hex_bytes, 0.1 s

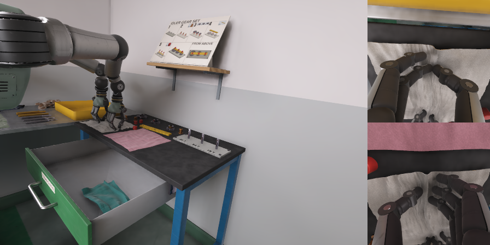R -357 346 1059, -1 100 -1, -64 -1 -77, 15, tips 0 -20 144, 23 21 146, 0 13 146, -23 4 146. L -493 346 1171, -1 100 -1, 65 2 76, 0, tips 0 15 142, 23 -13 145, 0 0 145, -23 -26 146. Base. Camera 1153, 3 25 97, 99 -11 0

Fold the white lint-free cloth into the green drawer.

800800800800800800EB18008177FB8008008008007E68028007EB804800800800800800800FFF80080080080080880D8008008008008167F8800800800
